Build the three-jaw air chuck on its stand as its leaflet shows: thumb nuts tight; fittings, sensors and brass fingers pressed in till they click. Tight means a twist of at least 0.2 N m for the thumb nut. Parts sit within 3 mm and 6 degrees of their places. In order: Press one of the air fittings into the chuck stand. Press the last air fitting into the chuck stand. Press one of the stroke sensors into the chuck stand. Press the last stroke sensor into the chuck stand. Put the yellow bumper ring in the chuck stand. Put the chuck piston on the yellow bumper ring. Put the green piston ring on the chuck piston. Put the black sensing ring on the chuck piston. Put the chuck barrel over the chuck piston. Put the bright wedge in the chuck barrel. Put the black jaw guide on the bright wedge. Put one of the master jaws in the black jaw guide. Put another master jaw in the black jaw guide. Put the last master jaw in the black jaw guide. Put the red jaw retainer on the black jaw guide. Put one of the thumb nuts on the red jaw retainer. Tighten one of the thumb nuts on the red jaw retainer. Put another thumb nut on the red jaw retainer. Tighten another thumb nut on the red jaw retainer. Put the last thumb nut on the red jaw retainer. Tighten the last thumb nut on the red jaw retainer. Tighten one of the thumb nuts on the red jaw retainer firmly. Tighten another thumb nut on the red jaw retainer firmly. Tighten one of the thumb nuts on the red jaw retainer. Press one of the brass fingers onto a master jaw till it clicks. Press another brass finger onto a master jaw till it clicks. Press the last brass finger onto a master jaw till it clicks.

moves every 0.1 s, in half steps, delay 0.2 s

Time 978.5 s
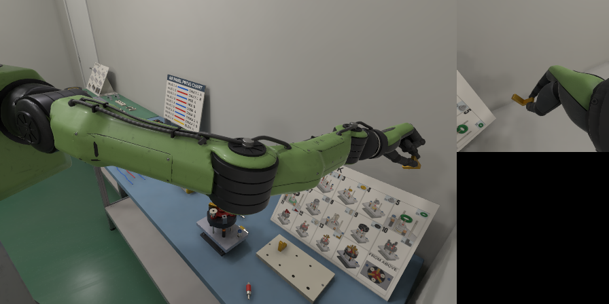C527 R618571381582556490548442566002t515533624i516555626m506545563r490543556e509549324

R486484531489482496500
R486484531489482496500
R484486530489482496500
R482488530489482496500
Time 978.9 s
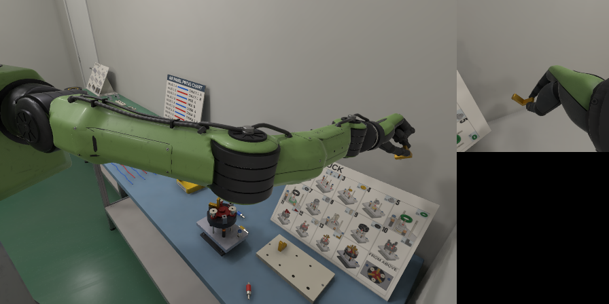C527 R616567387585553495538446575002t515533624i516555626m506545563r490543556e510546324

R482488531489482496500
R482490531489482496500
R482492531489484496500t502512496i501490496
R482490531491484496500
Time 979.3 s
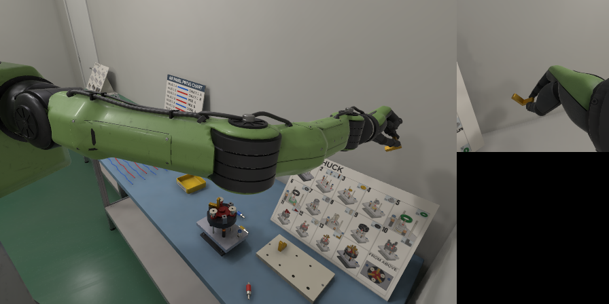C527 R612565393587550502526452584002t515533624i516555626m506545563r490543556e510542324

R480490531488482498500
R478492530488482498500
R476494529489482496500
R476496529489482496500
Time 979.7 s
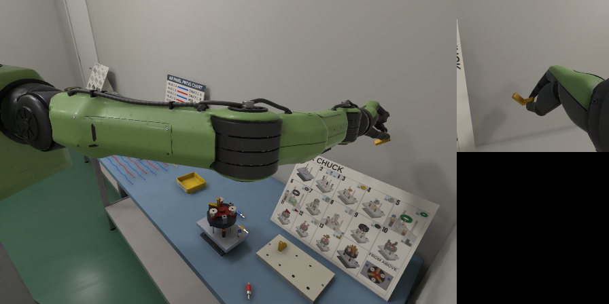C527 R609563400587548509513459590002t515534623i516556626m506545563r490543556e510538325

R476498529488482498500
R474498529490482498500
R474498529490482498500
R472500528488482498500
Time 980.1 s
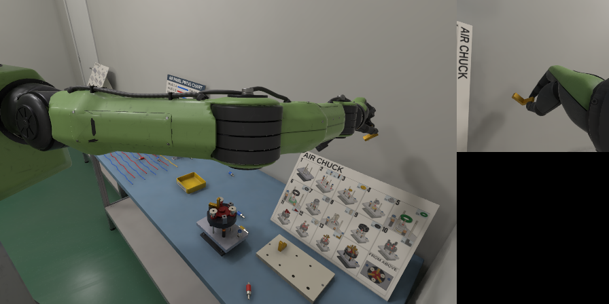C527 R603563408586547518499467594001t515534623i516556626m506545563r490543556e510534327

R472500528488482498500
R470502527488482498500
R470502527488482498500
R468504526490482498500
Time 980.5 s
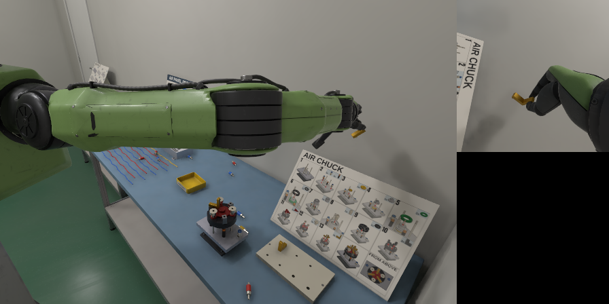C527 R598563413585547524487474596001t515534623i516556626m506545563r490543556e510531328

R469506525490482498500
R469506525488482498500
R469506525487482499500
R467508524489482500500
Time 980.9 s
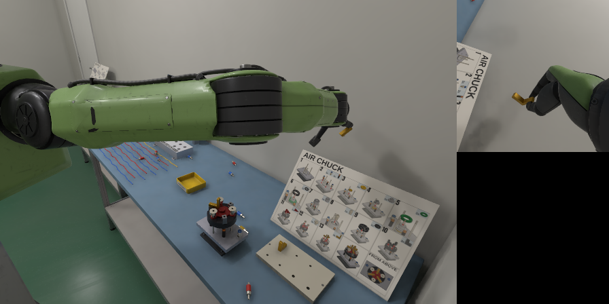C527 R591564419582548532473484595001t515534623i516556626m506545563r490543556e510527330

R466508521489482500500
R466508521489482500500
R467508519490482498500
R465510519490482498500
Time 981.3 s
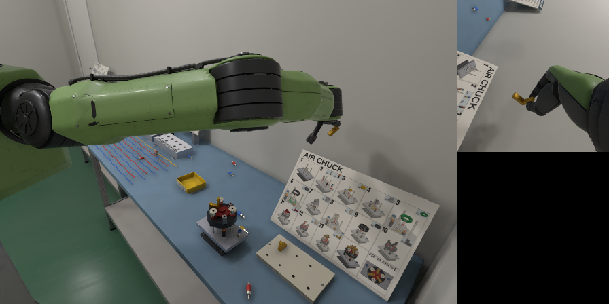C527 R583566424577551538460491591001t515534623i516556626m506545563r490543556e510523333

R468510518489482500500
R479506511
R492502503497496501500
hold
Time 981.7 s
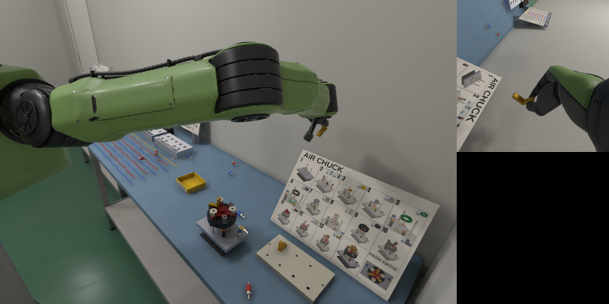C527 R577568428573553543450498587001t515534623i516556626m506545563r490543556e510521334

hold
R485504507496492499500
R469510514492484499500
R463512518489482500500
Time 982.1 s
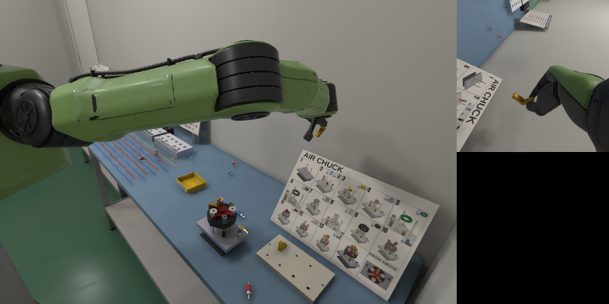C527 R576569428572554544448499585001t515534623i516556626m506545563r490543556e510520335

R462512515489482500500
R463514514489482502500
R463514514489482502500
R462514511489482502500
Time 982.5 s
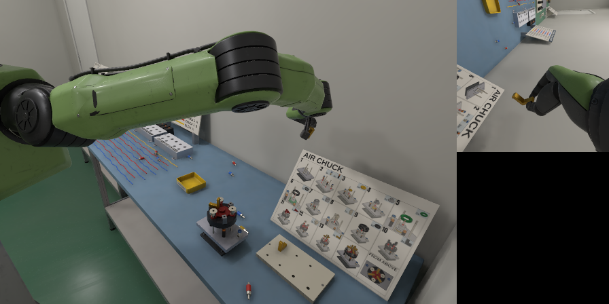C527 R568572432565558549437505578001t515534623i516556626m506545563r490543556e510517338

R462514511489480500500
R462514509489480500500
R460514508489482502500
R461516507490482503500
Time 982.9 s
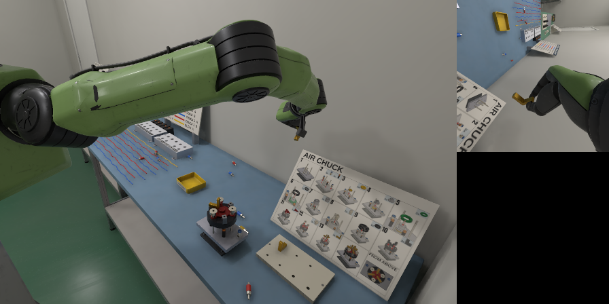C527 R561575434559562552428510569001t515534623i516556626m506545563r490543556e509515341

R461516507490482503500
R462514505489482502500
R460514504488482504500
R461516502490482505500
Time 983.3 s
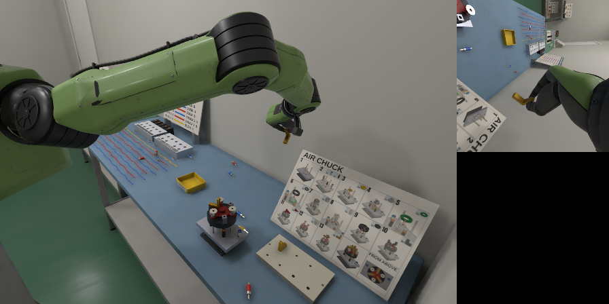C527 R551579436550567555419514556001t515534623i516556626m506545563r490543556e509512345

R461516500490482503500
R461516500490482505500
R461514500490482505500
R462514498490480505500
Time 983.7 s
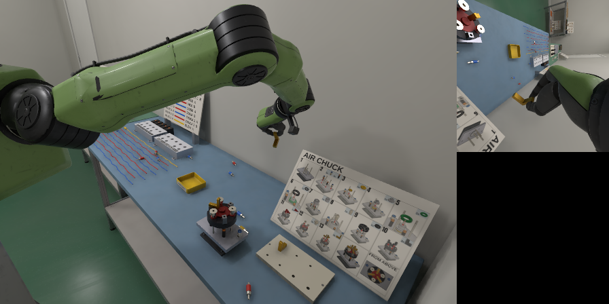C527 R543583436540573555411516544001t515534623i516556626m506545563r490543556e509510349

R460514498490480505500
R461514496490482505500
R462512494490482505500t501510497i502488496
R460514491490482505500
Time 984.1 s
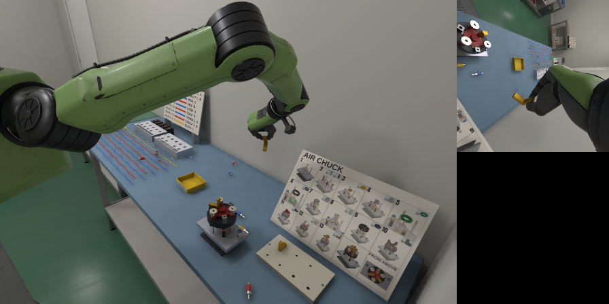C527 R535586436531578555406516531001t515534623i516556626m506545563r490543556e508510352

R460514491490482505500
R462512492490484505500
R462512492489484506500
R461512489489482506500e496490522
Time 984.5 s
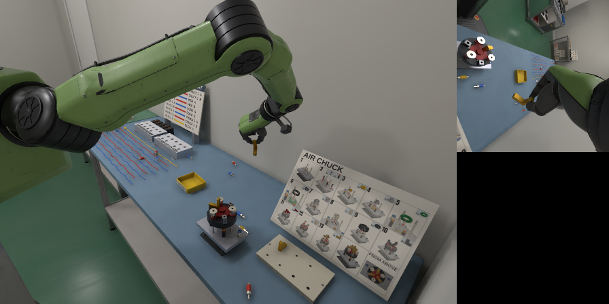C527 R527589434521583552403514518002t515534623i516556626m506545563r490543556e507508355

R462512488489482506500
R464508488489482506500
R463512486489482506500
R465508486491482507500
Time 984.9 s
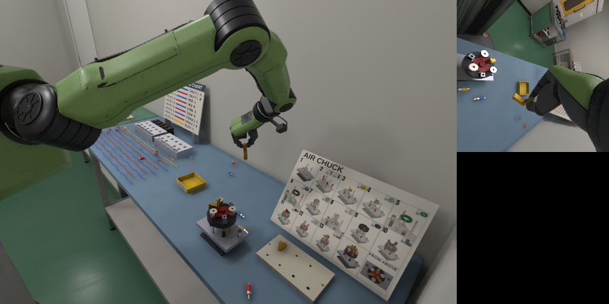C527 R518592431510588547401510502002t515534623i516556626m506545563r490543556e506506361

R465510486490484509500
R465508485488484508500e496496522
R465508485488484508500
R465506485491482507500
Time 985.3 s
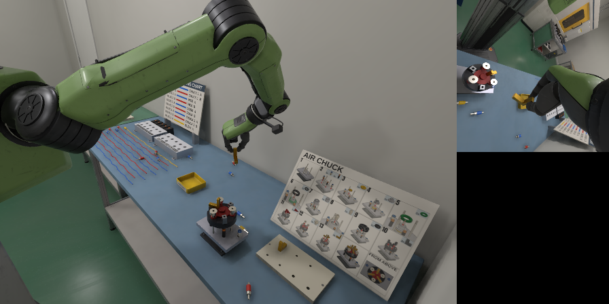C527 R511594428500591541401505491002t515534623i516556626m506545563r490543556e506506364

R464508482490484509500
R466504483488484508500
R469504482488484508500
R470504482490484509500
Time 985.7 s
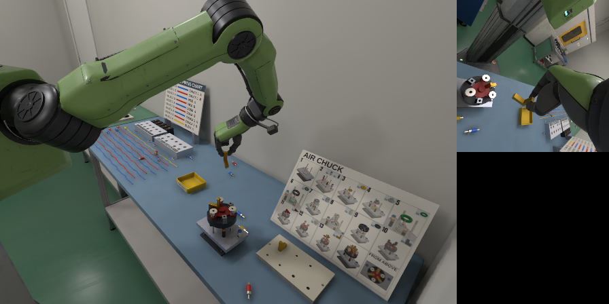C527 R503596425491594534402498479002t515534623i516556626m506545563r490543556e505505369

R472502483490486509500
R477500487493488508500
R483500489493492506500
R490500494497496503500
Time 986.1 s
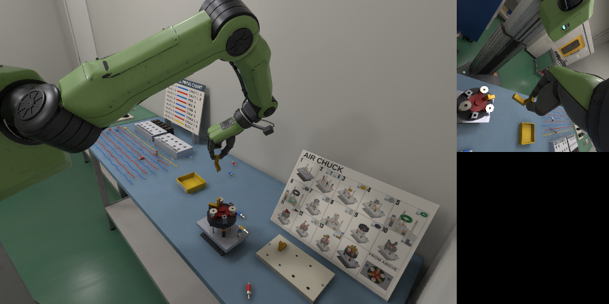C527 R497596421481595525406490468002t515534623i516556626m506545563r490543556e503504373

hold
hold
hold
B500500495
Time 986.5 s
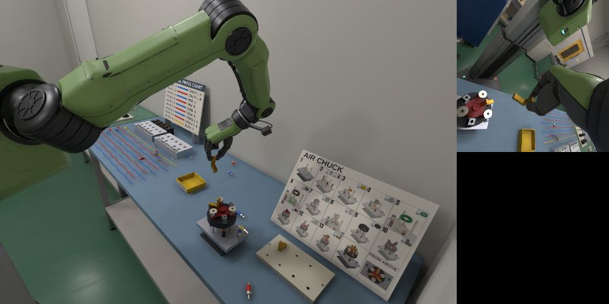C527 R495597419479595523407488466002t515534623i516556626m506545563r490543556e503504375

B500500481
R501500498 B500500464
B500500454
B500500458
B500500473
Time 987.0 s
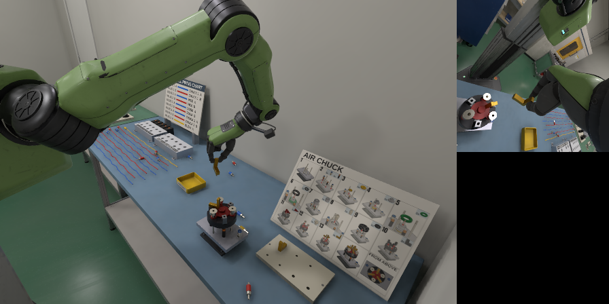C527 R498597414480595524405487471002t515534623i516556626m506545563r490543556e504504369

hold
hold
hold
hold
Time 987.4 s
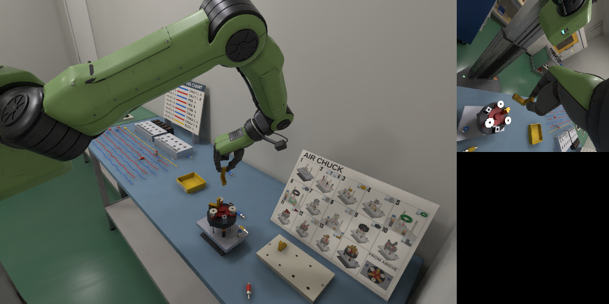C527 R502597403482595526403487479002t515534623i516556626m506545563r490543556e504504358

hold
hold
hold
hold
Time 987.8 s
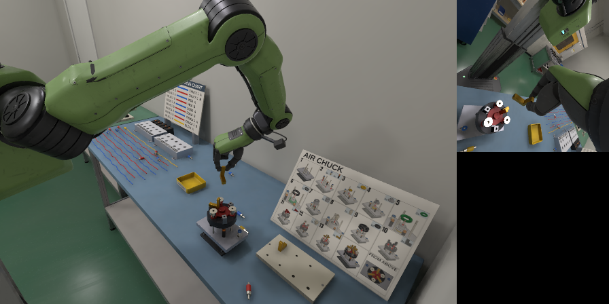C527 R502597404482595526403487479002t515534623i516556626m506545563r490543556e504504358

R499518502501500496500
R499538502501500492500
R497556503502500490500
R497566503502500488500
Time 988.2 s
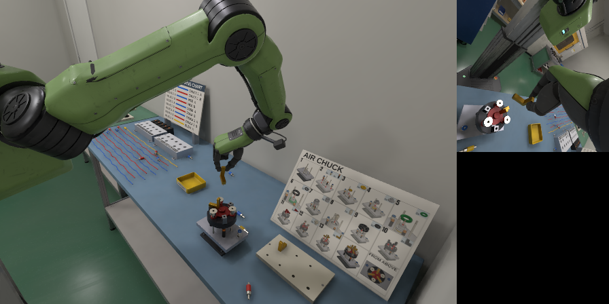C527 R502599404484595526403489479002t515534623i516556626m506545563r490543556e505505360

R497570501501500487500
R498562499501500485500
R497556497502500488500
R496546494502500490500t500510497
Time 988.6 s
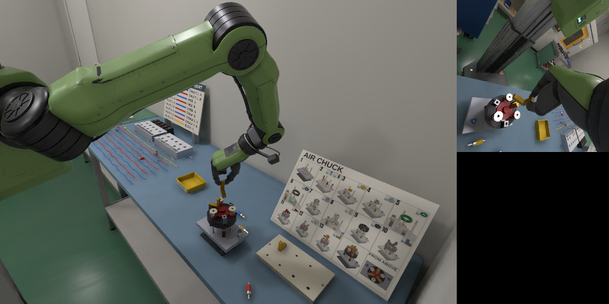C527 R502613404492596527402497479002t515534623i516556626m506545563r490543556e506511364

R498538495501498492500
R499528497501498492500
R498516499
hold
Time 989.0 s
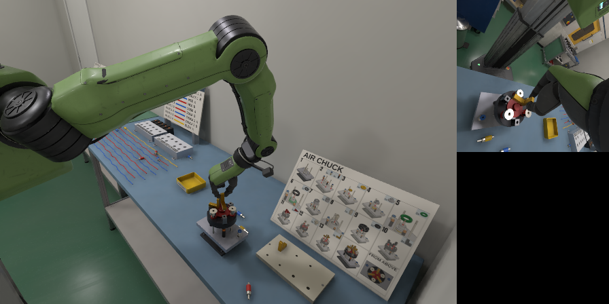C527 R502623403498596528403504478002t514534623i516556626m506545563r490543556e507514366

hold
hold
hold
R500490500495504502500
R502482501492508503500
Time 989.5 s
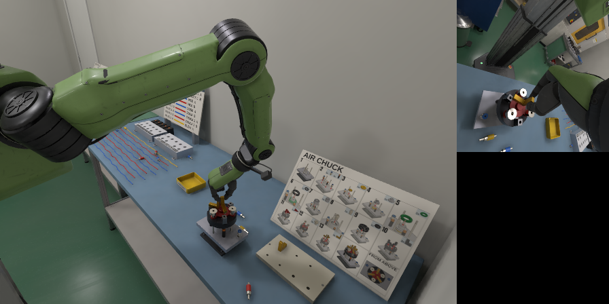C527 R502624403499596528403506478001t514534623i516556626m506545563r490543556e507514367

R504476501490510505500
R502474501489510506500
R502478501490508505500
R500484500492506503500
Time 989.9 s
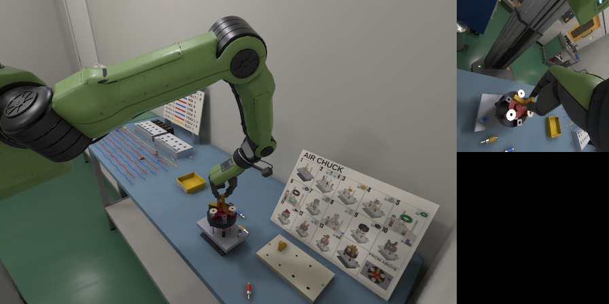C527 R502621403498597523402502482001t514534623i516556626m506545563r490543556e507513367

R500490500
hold
Rt502511497
hold
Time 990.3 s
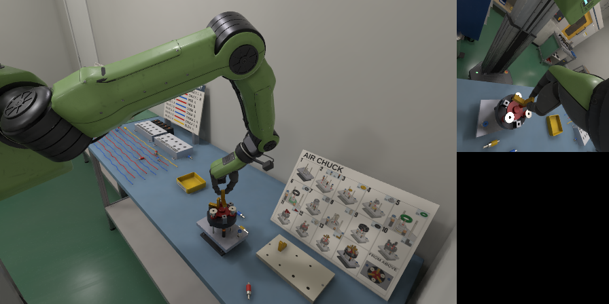C527 R502617403496598518401498487001t514534623i516556626m506545563r490543556e506512367

hold
R500504500
R500518500e501518498
R500532500e501534498
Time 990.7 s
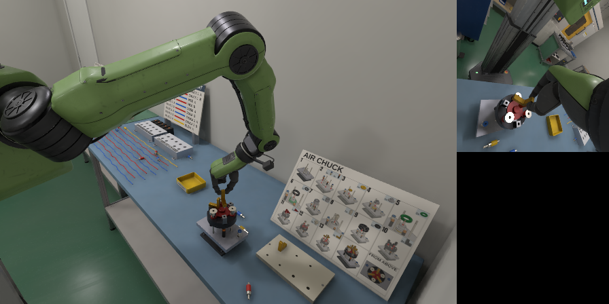C527 R502617403496598518401498487001t514534624i516556626m506545563r490543556e506512367

R500540500e501540498
R499532502e500532500
R499516502e500518500
hold
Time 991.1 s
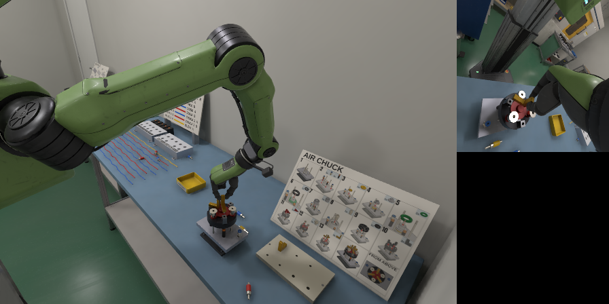C527 R503623403496598518401499487001t514534624i516556626m506545563r490543556e506517367

hold
R498500499
hold
hold
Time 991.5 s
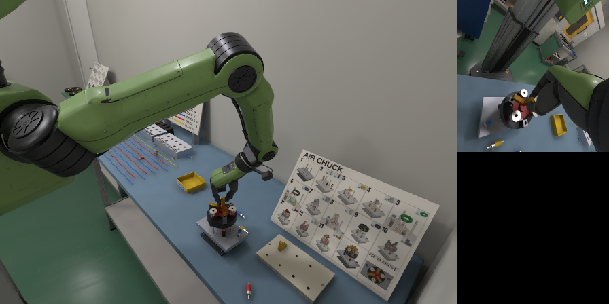C527 R502625403496598518401499487001t514534624i516556626m506545563r490543556e506520367

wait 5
R502500501
hold
Rt503511496
hold
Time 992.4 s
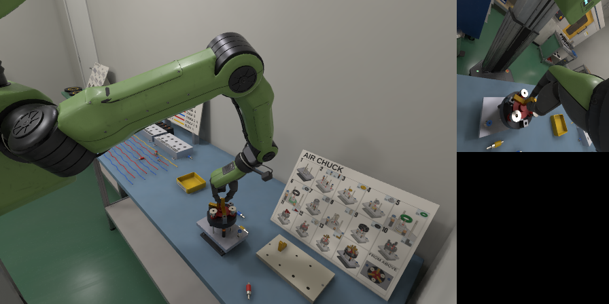C527 R503626403496598518401499487001t514534624i516556626m506545563r490543556e506520367

hold
hold
R500502500
R500504500
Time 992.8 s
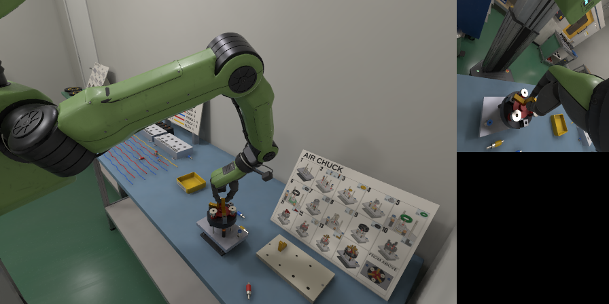C527 R503626403496598518401499487001t515534623i516556626m506545563r490543556e506520367

R500506500e501508498
Re499508497
R499502502
hold
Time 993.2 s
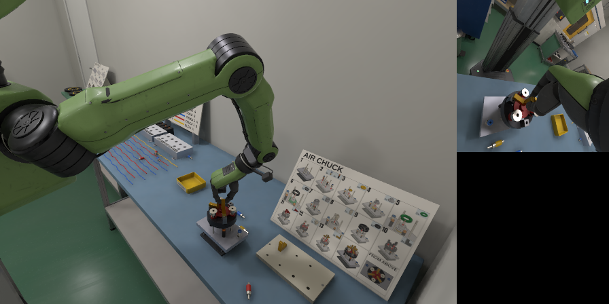C527 R503627403496598518401499487001t515534623i516556626m506545563r490543556e506520367

R498502499
hold
hold
hold
